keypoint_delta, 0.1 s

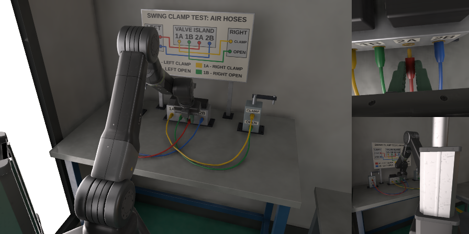R 53 661 1142, 13 91 40, 95 0 -30, 15. Base. Camera 1562, -1 49 87, 100 2 0

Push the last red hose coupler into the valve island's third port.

R502500507514500496487500504 B500500500
